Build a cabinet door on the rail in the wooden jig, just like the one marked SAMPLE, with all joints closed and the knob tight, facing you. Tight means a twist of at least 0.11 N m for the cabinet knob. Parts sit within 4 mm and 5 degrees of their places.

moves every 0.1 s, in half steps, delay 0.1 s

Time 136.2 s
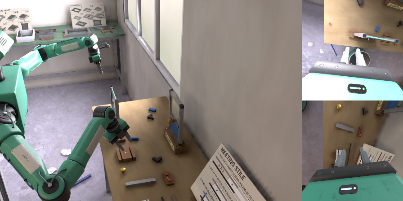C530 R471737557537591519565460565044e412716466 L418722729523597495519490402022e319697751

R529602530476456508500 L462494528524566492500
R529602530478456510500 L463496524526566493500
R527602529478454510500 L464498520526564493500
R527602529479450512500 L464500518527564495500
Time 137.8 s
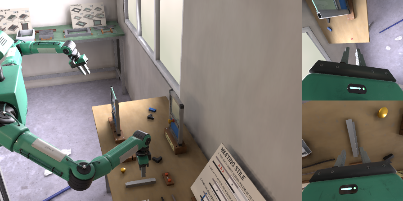C530 R487792574500600499477501597044e428729501 L393728738541590517410536523022e280687748

L484526477537560507500
L484528475537558509500
L489528472537556509500
L491528470535554509500e502508502
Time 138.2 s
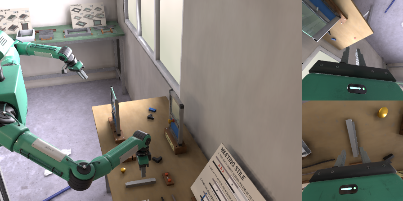C530 R487792574500600499477501597044e428729501 L390734734544587523428519567022e276685747

L493524472529544507500
L496516479521532506500
L496508487511518504500
hold
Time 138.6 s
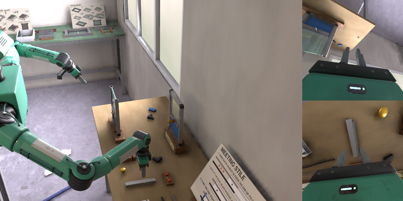C530 R487792574500600499477501597044e428729501 L389739729547584526450501587022e276686747

L498498498
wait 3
L499496496
R497496495 L497496493
hold
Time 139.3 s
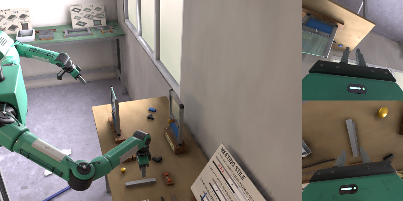C530 R487792574500600499477501597044e428729501 L389739729547584526451500587022e276686747

hold
L498498498
hold
R496510499
R494528499
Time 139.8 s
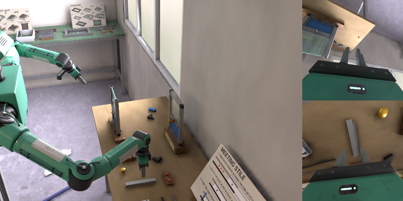C530 R486792574500600499477501597044e428729501 L389739729547584526451500587022e276686747

R492542499502500500500
R492546499
R492546499
R496540499
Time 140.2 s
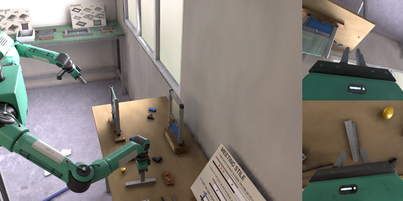C530 R485801574499600500478500597044e427732502 L389739729547584526451500587022e276686747

R498532500
R498524498
R498516498
R498506498
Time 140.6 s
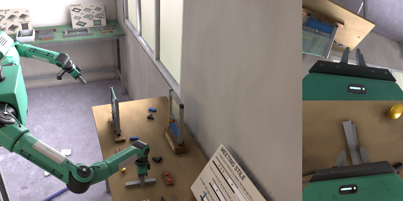C530 R485808574499600500478500597044e426735503 L389739729547584526451500587022e276686747

hold
hold
hold
R498498498500500500460
R498498498500500500460
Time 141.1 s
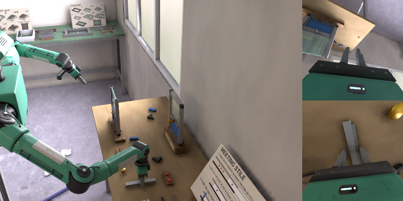C530 R485808574499600500478500597043e426736503 L389739729547584526451500587022e276686747

R498498498500500500467
hold
R498500498
hold
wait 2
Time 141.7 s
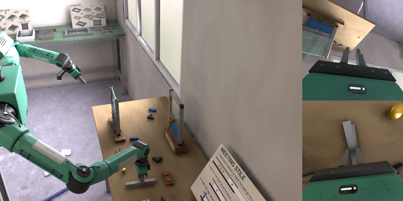C530 R485808574499600500478500597019e426735503 L389739729547584526451500587022e276686747

hold
R498478498
R498454498
R500442498
R498450498
R498468500
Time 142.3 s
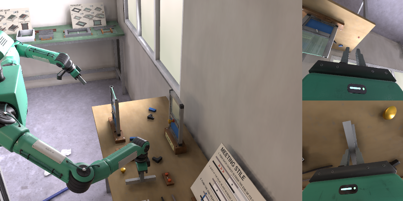C530 R485801574499600500477500597019e427733501 L389739729547584526451500587022e276686747

hold
R498498498
hold
R498494498 L498494498
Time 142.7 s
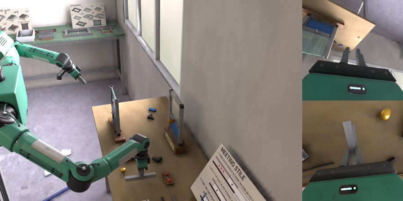C530 R485797574499600500477500597019e427731501 L389739729547584526451500587022e276686747

R498478500 L498478498
R498458500 L498456498
R498436498 L498438498
R498428498e507480495 L496430497
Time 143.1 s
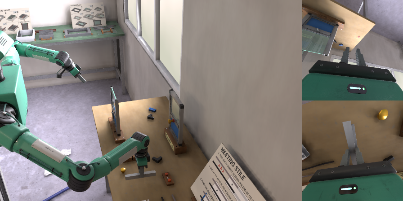C530 R485793574500600500477500597019e428729500 L389735729547584526451500587022e276686747

R498436500 L498436498
R498454500 L498452498
R498474498 L500474498
R498490498
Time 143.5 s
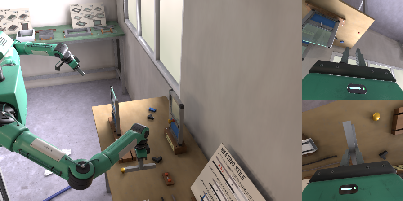C530 R485781574500600500477500597019e429725499 L389723728547584526451500587022e276686747

L498496498
hold
hold
hold
B501502497
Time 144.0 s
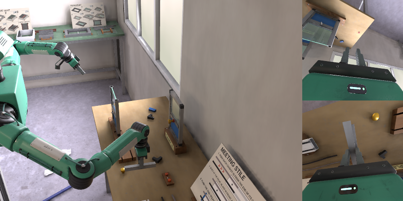C530 R485780574499600500477500597019e429725499 L389722729547584526451500587022e276686747

B506507489
B513515477
L502502502 B520523464
B526530452
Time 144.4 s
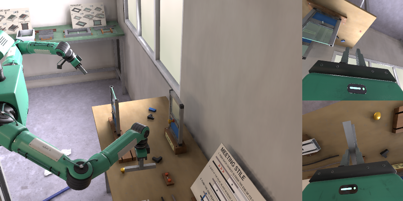C530 R485779571500600500481500598019e428725498 L395721728548584525454500589022e283686752

B532535442
B537540433
B541544427
B543547423
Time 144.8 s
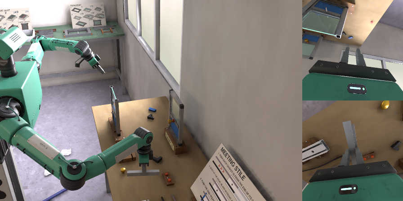C530 R490779560500600500497500600019e421725497 L426722730552584517469500595022e320686770

B545548420
B545548419
B544547422
B541545426
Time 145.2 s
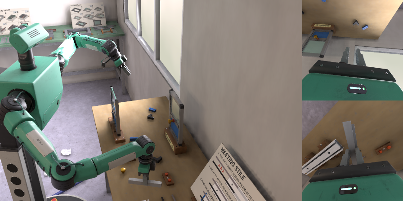C530 R493779543500600500520500598019e411725497 L469722723554584504491500600022e374686786

B538541431
B532535441
B527530450
B521524462
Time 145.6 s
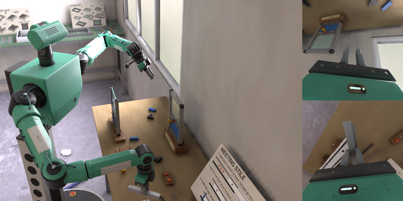C530 R492780528499600500539500592019e402725499 L504722709554584494511500599022e423686790

B514517474
B507508487
hold
hold
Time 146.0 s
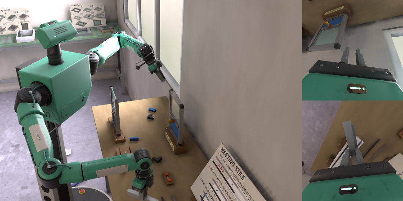C530 R491780522499600500546500589019e398725500 L518722701553584489519500598022e444686788

hold
hold
hold
hold
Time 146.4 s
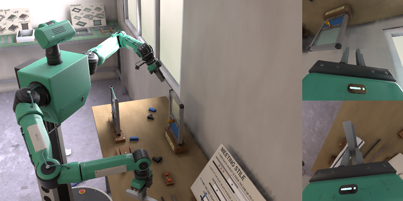C530 R490780521500600500546500589019e399725500 L517721700553584489519500598022e444686788

hold
hold
hold
hold
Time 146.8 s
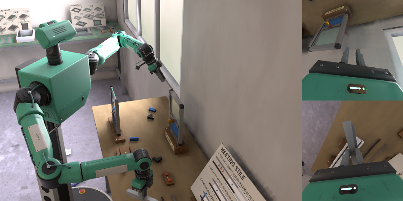C530 R490780521500600500546500589019e399725500 L517722701553584489519500598022e444686788

R502494523498494500500 L494486489489486502500
R507490548494488497500 L490474476479472506500
R512486576493484497500 L487464461470458509500
R514484590492484499500 L485462450465448512500
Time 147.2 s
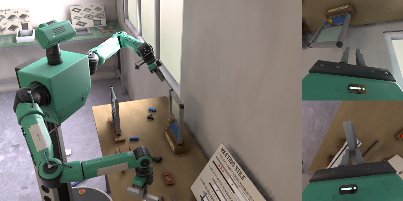C530 R491779526500600499542501591019e400725501 L517719698553584488510508599022e446687787

R516484599492484499500 L482464442461444513500
R516484601492482499500 L482472436461442515500
R516482599494484499500 L478482431461442515500
R514480600494484499500 L477490427461442515521
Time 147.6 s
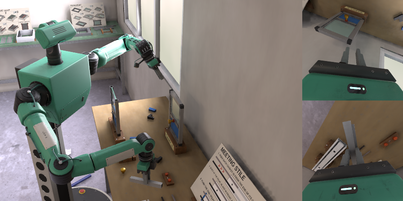C530 R494776545502600493531506595019e409725507 L514713687549586485470532590022e459690781

R514482598494484499500e554504551 L477502425463442515500
R514482600493484497500 L476512422463442515500
R514484598492484499500 L476526420463442515500
R514484590492484499500 L476540422464442518500e558528438
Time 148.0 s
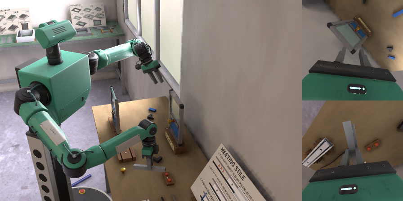C530 R498772566504599488520511597019e421725517 L510713672547587482434548558043e473695769

R511486573494484499500 L474554422464442518500e552534439
R507488552494488499500 L474566422464442518500e545542435
R503490527496494499500 L475578424466444518500e537552444
L478586431470448519500
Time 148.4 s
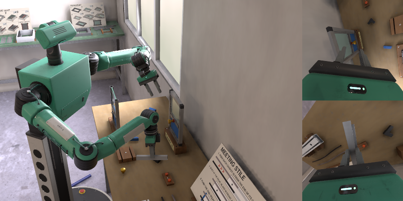C530 R501770582507598484510516598019e430723526 L505724656544587478412547512043e484702757

L481594439472452517500
L484596446475456516500
L482600454477458514500
L483600458479462514500
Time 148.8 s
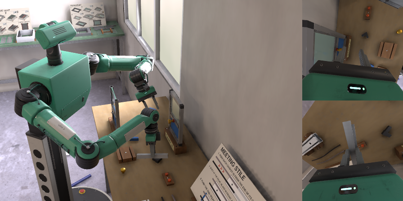C530 R501769583507598483509516598019e430723527 L502744643540588475410533472043e488715746

L487604463479464512500
L488604465481466513500
L487606469484468511500
L489608472484470511500
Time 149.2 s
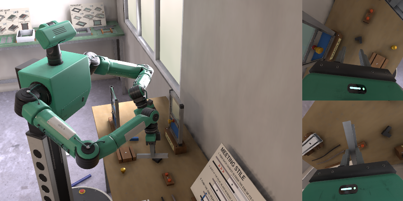C530 R501769583507598483509516598019e431723527 L499765635538588473419518444043e486730741

L490606476484472511500e472554487
L490602478486474510500
L493582484488478508500
L494560489493484507500
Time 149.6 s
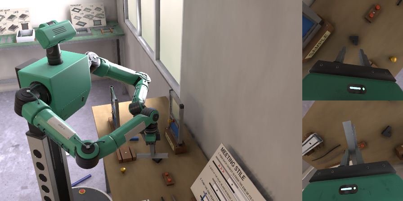C530 R501769583507598483509516598019e430723527 L498788629536589471432505427043e480742738

L497530493
L496510497498498500500
hold
R496498499
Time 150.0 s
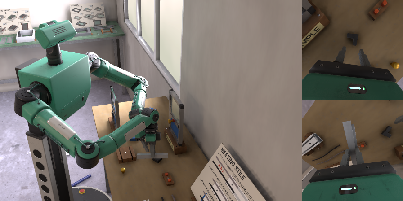C530 R501769583507598483509516598019e430723527 L497796627536589471437500422043e477747737

L498500498
L502514488
L506528479500502500500
L508536477
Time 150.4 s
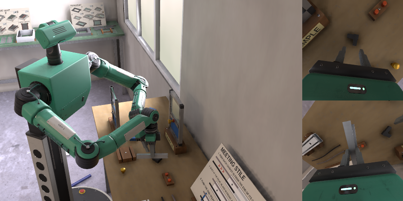C530 R501769583507598483509516598019e430723527 L498798627536589471437500422043e477748736

L510536479
L511534484
L510530488
L508524491
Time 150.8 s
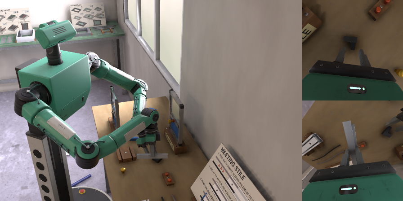C530 R501770583507598483509516598019e430723527 L500805622536589470437500423043e476751732

L505518495
L503508496
hold
hold
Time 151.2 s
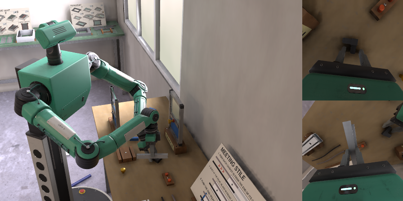C530 R501770583507598483509516598019e430723527 L502810621536589470436500423043e476753730

hold
L498498500500500498460
L498498500500500498460
L496498499500500500462
hold
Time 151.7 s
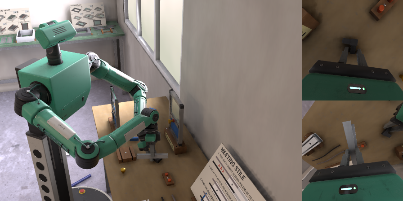C530 R501769583507598483509516598019e430723527 L502810621536588470436500423017e476753730

hold
hold
L498486500
L498464500e514484499
L498448500
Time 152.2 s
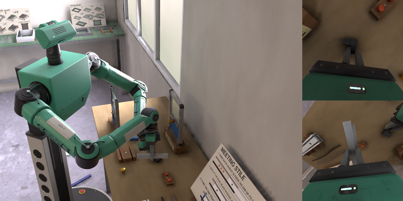C530 R501770583507598483509516598019e430723527 L502809621536588470437500423014e476753730

L498444500
L498458500
L498476500
L498494500
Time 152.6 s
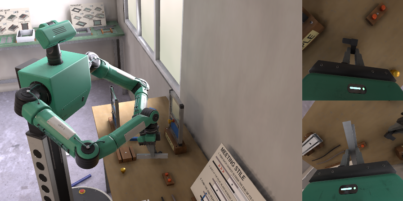C530 R501769583507598483509516598019e430723527 L502799621536588470436500423014e479749731

hold
hold
hold
L476494489500510500500
